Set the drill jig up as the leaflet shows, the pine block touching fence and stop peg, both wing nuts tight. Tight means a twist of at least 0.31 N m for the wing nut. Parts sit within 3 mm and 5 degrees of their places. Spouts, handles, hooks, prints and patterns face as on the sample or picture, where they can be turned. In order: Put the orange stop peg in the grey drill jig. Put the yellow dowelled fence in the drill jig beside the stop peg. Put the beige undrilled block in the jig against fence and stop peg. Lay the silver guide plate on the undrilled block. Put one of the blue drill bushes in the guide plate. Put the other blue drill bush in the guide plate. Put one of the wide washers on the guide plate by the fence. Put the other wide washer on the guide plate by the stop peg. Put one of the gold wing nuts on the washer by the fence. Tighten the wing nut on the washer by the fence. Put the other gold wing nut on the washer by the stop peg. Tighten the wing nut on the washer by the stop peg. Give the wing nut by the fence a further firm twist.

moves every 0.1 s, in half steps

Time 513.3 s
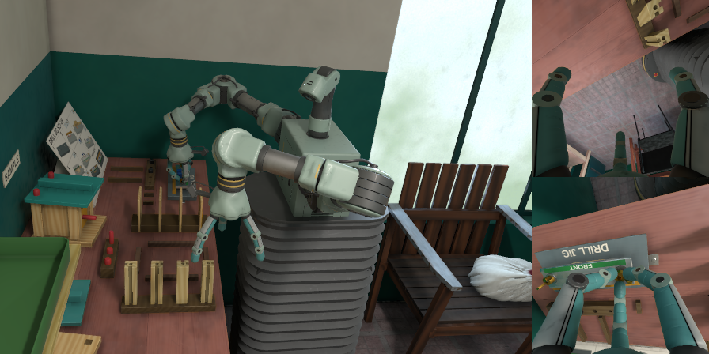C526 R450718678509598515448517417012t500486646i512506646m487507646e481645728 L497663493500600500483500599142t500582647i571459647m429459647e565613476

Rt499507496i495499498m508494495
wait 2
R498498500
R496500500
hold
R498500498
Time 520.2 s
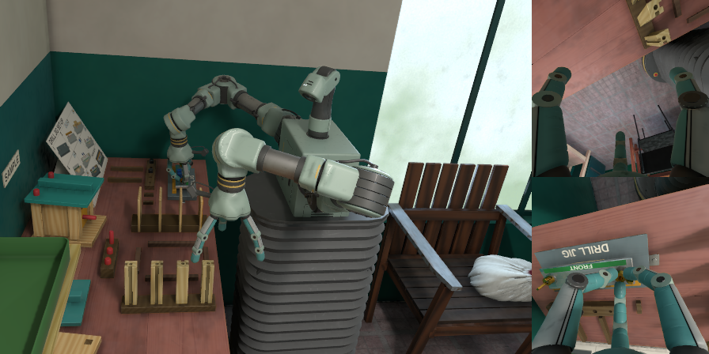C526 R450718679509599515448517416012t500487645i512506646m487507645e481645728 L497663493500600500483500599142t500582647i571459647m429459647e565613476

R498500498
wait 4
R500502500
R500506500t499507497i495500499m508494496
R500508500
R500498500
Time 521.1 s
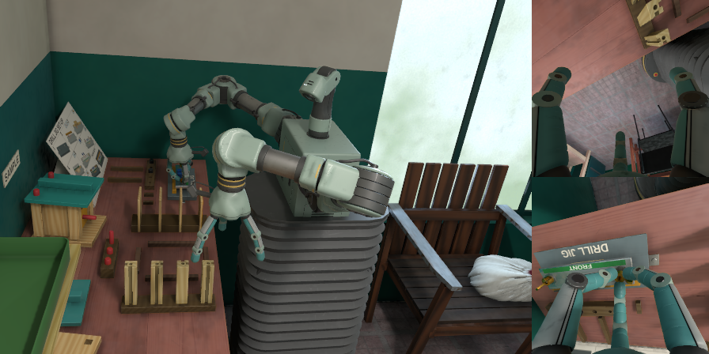C526 R450718678509598515448517417012t500486646i512506646m487506645e481645728 L497663493500600500483500599142t500582647i571459647m429459647e565613476

hold
hold
hold
hold
hold
R500492500
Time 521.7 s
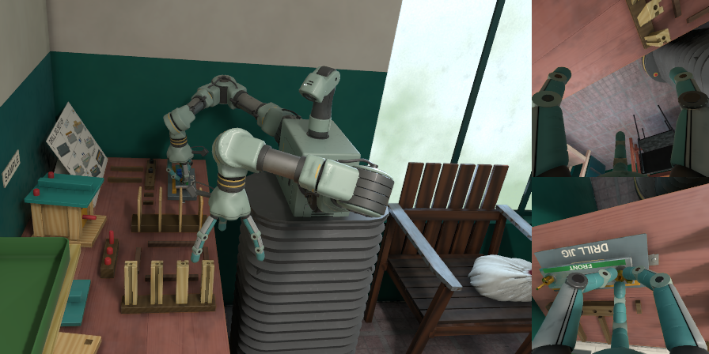C526 R450718678509598515448517417012t500486646i512506646m487506645e481645728 L497663493500600500483500599142t500582647i571459647m429459647e565613476

R500486500
R500486500
hold
Rt500504499i494498497m507497498
Rm506498498
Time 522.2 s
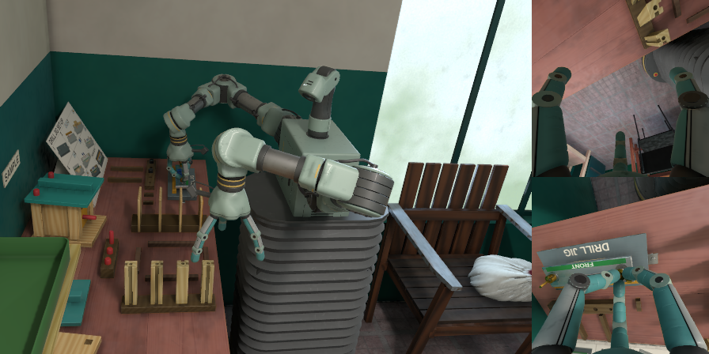C526 R450717678509598515448517416007t500491644i511506646m489504645e481644728 L497663493500600500483500599142t500582647i571459647m429459647e565613476

R500496500i494498497
Ri495499497
hold
Rm505499498
Rt500501499i495499497m506499497
Rt500502499i493498497m507498497
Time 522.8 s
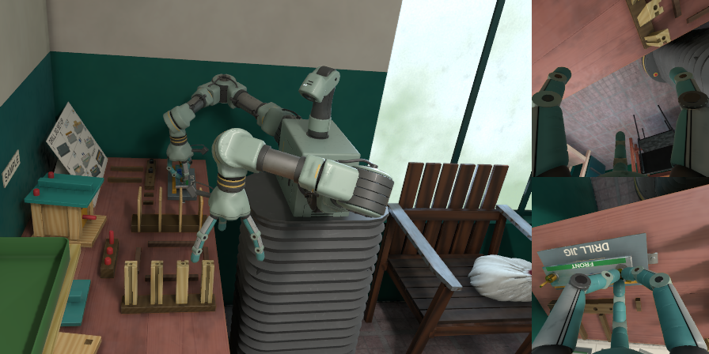C526 R450716678509598515448517417006t500491645i511504645m489504645e481644728 L497663493500600500483500599142t500582647i571459647m429459647e565613476

hold
Rt500499499i496500498m505499497
Rt500490501i505505501m496504500
Rt500481502i515511502m487509501
Rt500479503i518512503m484511502
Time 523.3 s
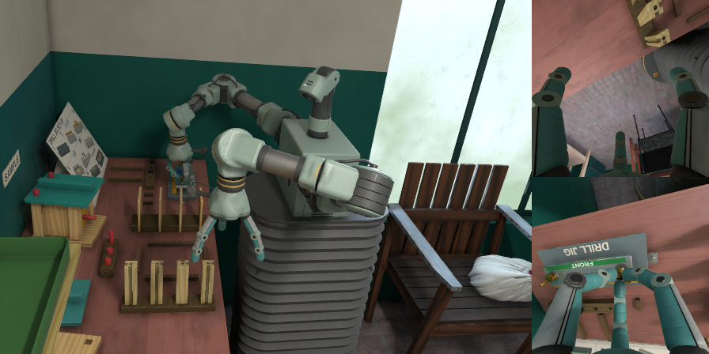C526 R450716678509598515448517416016t500483645i513507645m486507645e481644728 L497663493500600500483500599142t500582647i571459647m429459647e565613476

Rt500484502i515510502
Rt500493501i508505501
Rt500498500m497502500
Ri501500500
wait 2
R502496500
hold
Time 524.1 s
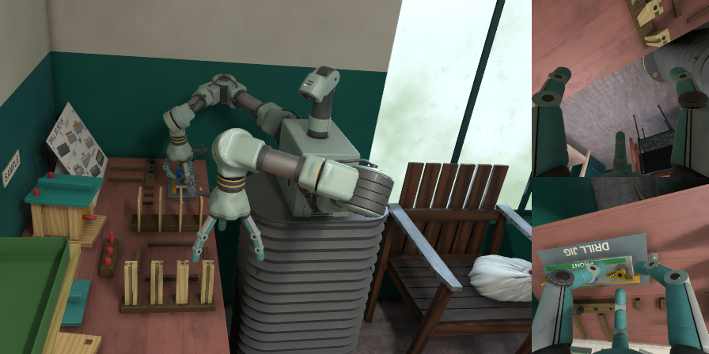C526 R450716678509598515448517417047t500468647i528516647m473516647e481644728 L497663493500600500483500599142t500582647i571459647m429459647e565613476

R502496502496502504500
R502500504488502508500
R504502506480500512500
R506504506478500514500
R504502506482500512500
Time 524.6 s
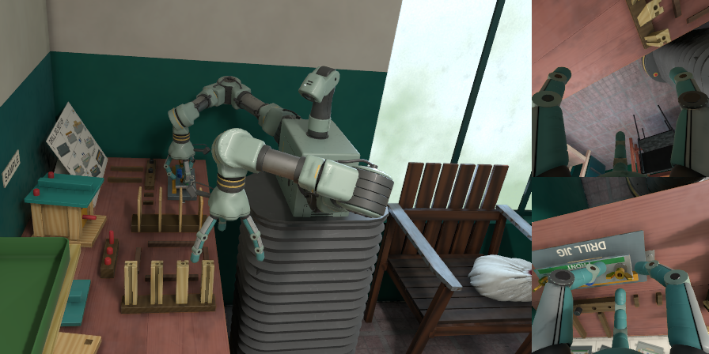C526 R450717678503600504446505416047t500468647i528516647m473516647e487647734 L497663493500600500483500599142t500582647i571459647m429459647e565613476

hold
hold
hold
hold
R502498500
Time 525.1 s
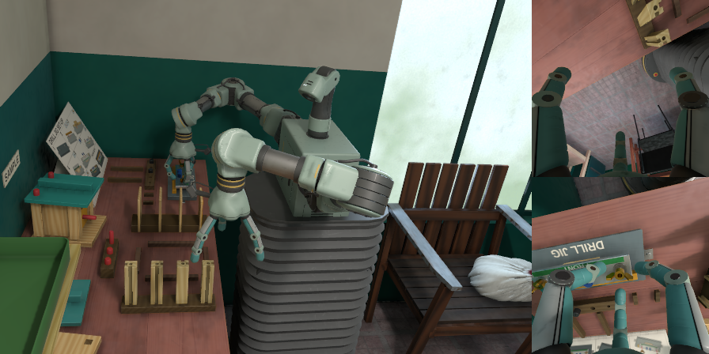C526 R450717679500600500446500416047t500468647i528516647m473516647e490649736 L497663493500600500483500599142t500582647i571459647m429459647e565613476

hold
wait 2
R502498492
R504496484
R508496474
R510496470
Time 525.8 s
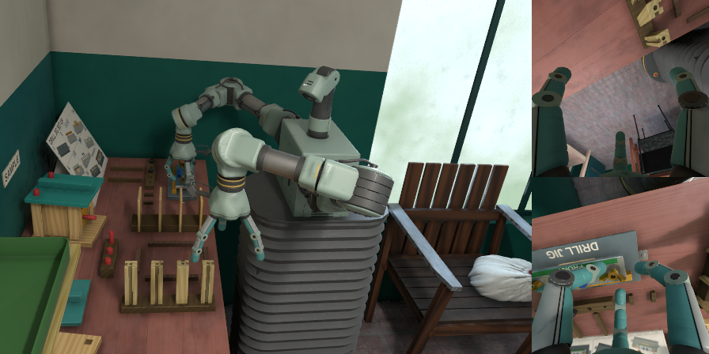C526 R451717675500600500446500416047t500468647i528516647m473516647e488648734 L497663493500600500483500599142t500582647i571459647m429459647e565613476

R506498462
R498498460
R484498462
R470498472
R460498488
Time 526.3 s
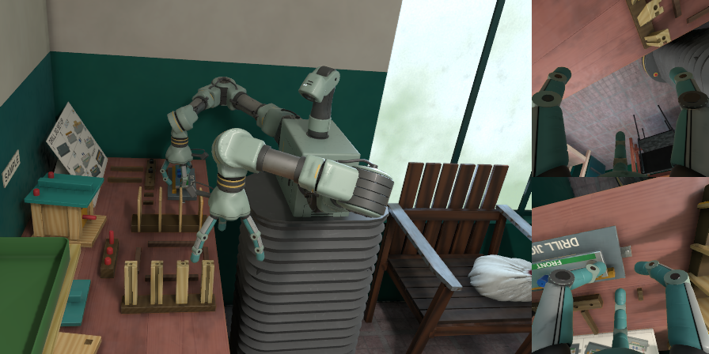C526 R447717667500600501446501416047t500468647i528516647m473516647e481647728 L497663493500600500483500599142t500582647i571459647m429459647e565613476

R458498506498500502500
R464498524
R476498538
R494498548
R512498548500500500500
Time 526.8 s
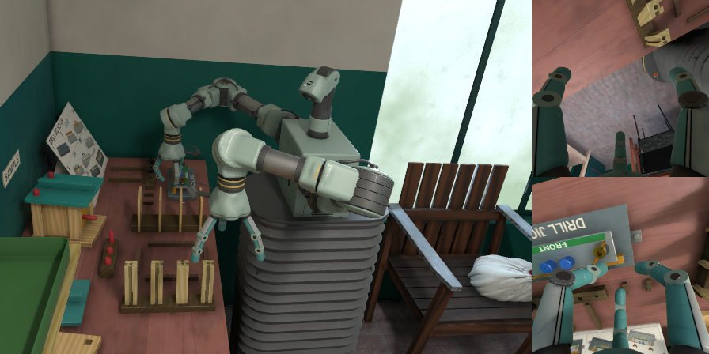C526 R441717673500600500446500416046t500470646i528516647m473516647e482648729 L497663493500600500483500599142t500582647i571459647m429459647e565613476

R528500538
R540500524t500497501
R546500504
R546498488t500496501
R536498470
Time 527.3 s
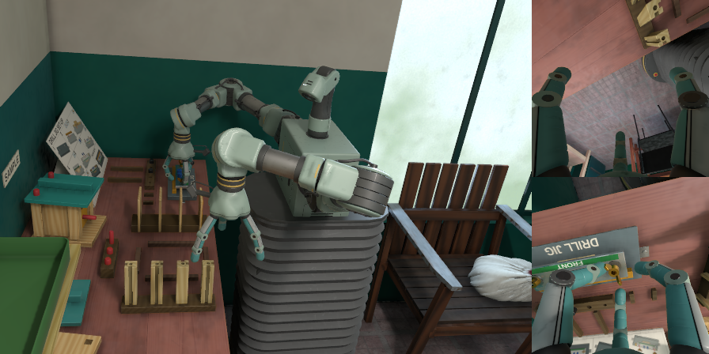C526 R449717676499600500446500416047t500468647i528516647m473516647e488649735 L497663493500600500483500599142t500582647i571459647m429459647e565613476

R522498458
R502498454t500499500
R484498458
R468498470t500502500
R458498486t500504499
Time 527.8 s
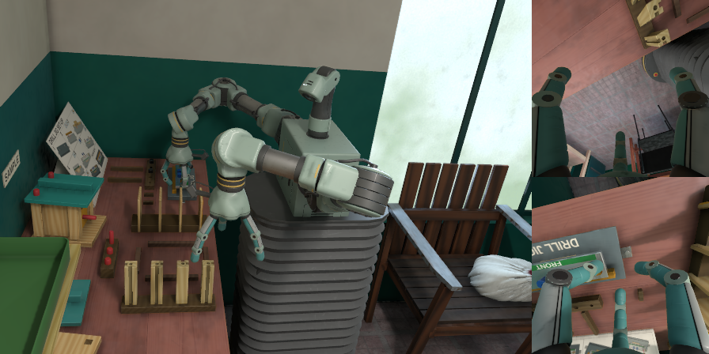C526 R448717668500600500446500416051t500463648i528516647m473516647e481647729 L497663493500600500483500599142t500582647i571459647m429459647e565613476

R458498506t500505499
R462498522t500507499
R474498538t500506499
R490498548t500504499
R512498548
